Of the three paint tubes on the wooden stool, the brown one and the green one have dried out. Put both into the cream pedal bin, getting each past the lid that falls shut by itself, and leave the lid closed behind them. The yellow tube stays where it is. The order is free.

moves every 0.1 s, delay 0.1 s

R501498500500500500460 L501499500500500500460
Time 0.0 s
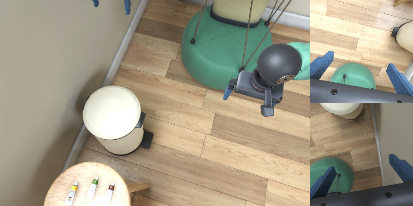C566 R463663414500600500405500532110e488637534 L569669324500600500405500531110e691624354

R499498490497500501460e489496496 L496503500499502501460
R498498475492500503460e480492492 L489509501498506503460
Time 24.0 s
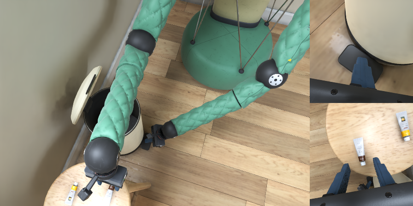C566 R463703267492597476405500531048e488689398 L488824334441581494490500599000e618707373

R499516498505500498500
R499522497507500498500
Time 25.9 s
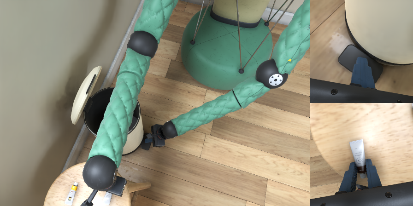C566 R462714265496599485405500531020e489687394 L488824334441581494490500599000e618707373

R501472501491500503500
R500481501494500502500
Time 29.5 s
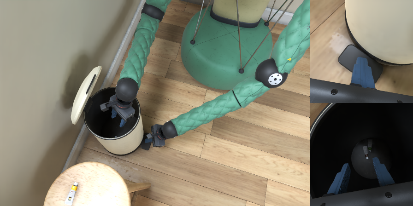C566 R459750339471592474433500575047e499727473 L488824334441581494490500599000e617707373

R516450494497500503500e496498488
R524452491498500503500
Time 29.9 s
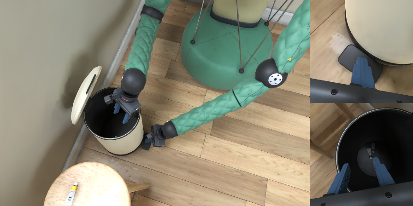C566 R468731336467590470433500574047e500727467 L488824334441581494490500599000e617707373

R546480485499500501500
R551486484 L501499501
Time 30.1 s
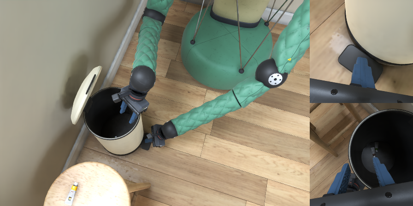C566 R479724332466589469433500574047e504727463 L488824334441581494490500599000e617707373

R551489485 L501495501
R546490486 L501490501
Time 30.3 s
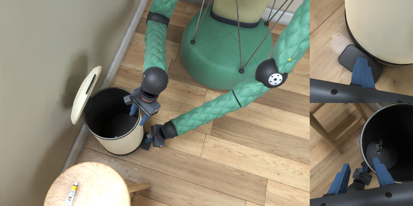C566 R490723328466589469433500574047e509728458 L488823334441581494490500599000e618707373

R537492489499500501500e515500484 L501487501
R522495494 L501486501
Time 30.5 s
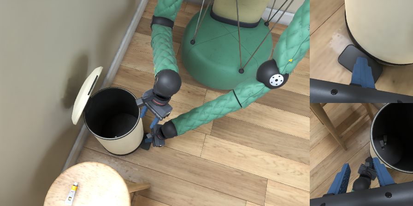C566 R496721326466589469433500574047e513729455 L488822334442581494490500599000e620707371

L500486501
L501486500
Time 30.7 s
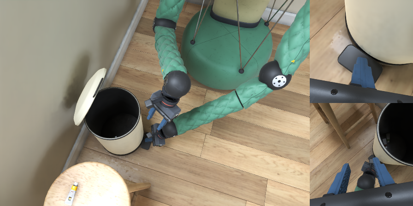C566 R500721325465588468433500574047e513729454 L488819334442581494489500599000e622707370

L502484500e508497492
L506479499
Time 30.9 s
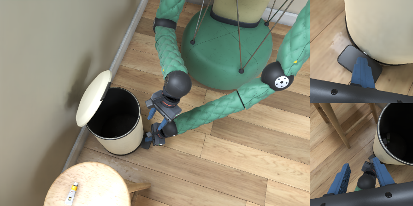C566 R500721325465588468433500574047e513729454 L489816334442581494489500599000e625707368

L511475497
R501498500 L522472493
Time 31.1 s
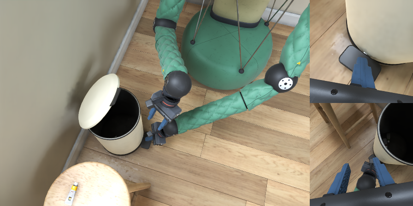C566 R500721325465588468433500574047e513729454 L491811333442581494489500599000e630707366

L530470491500500500540
L536473489500500500540
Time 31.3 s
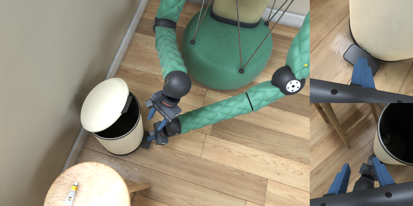C566 R500721325465588468433500574047e513729454 L495806332442581493489500599000e640706362

L535477490500500501540
L531483491500500501531
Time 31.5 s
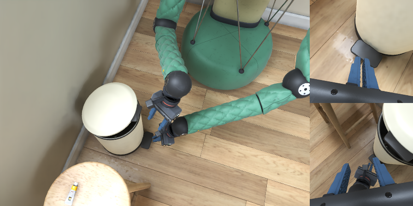C566 R500721325465588468433500574047e513729454 L503801329442581493489501599028e649706359

L522488494e521494490
L511493496e509495492
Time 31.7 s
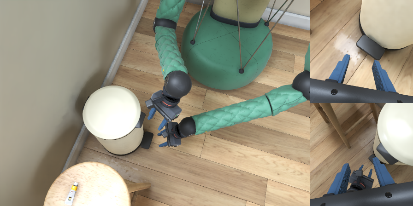C566 R500721325465588468433500574047e513729454 L508798328441581493489500599048e655705357

R500499501 Le500498497
hold
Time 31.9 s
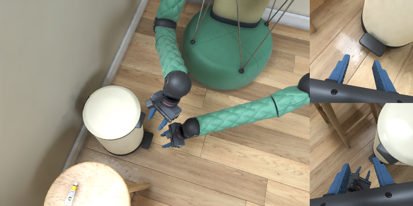C566 R500721325465588468433500574047e513729454 L510797327441581493489500599048e656704356

hold
hold
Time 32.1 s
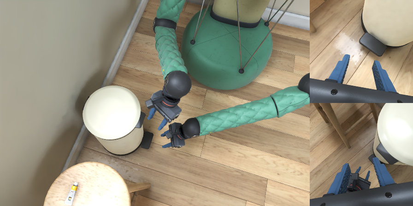C566 R500721325465588468433500574047e513729454 L510797327441581493489500599048e656704356

L501499501
R500498500
R501498500 L501500501
hold
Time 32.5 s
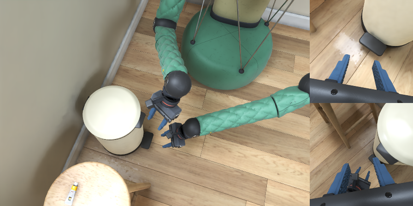C566 R500721325465588468433500574047e513729454 L511798327441581493489500599048e656704357

hold
L500498500
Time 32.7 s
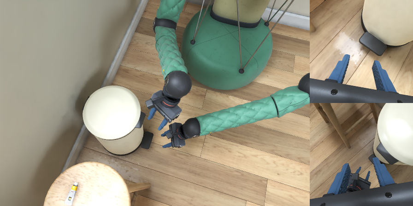C566 R500721325465588468433500574047e513729454 L511798327441581493489500599048e656704357

hold
hold
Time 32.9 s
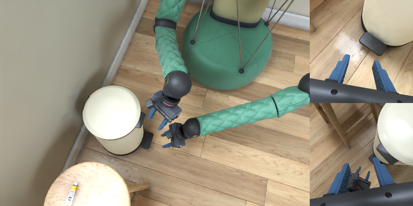C566 R500721325465588468433500574047e513729454 L510798327441581493489500599048e656704357

hold
hold
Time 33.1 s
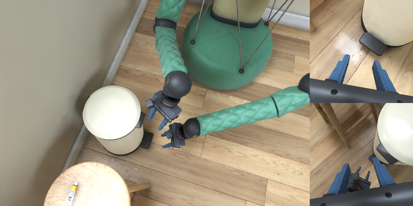C566 R500721325465588468433500574047e513729454 L510798327441581493489500599048e656704357

hold
hold
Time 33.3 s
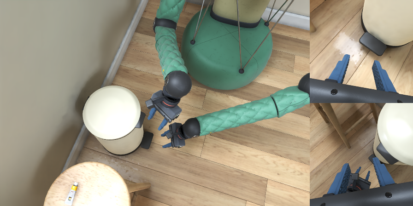C566 R500721325465588468433500574047e513729454 L510798327441581493489500599048e656704357

done
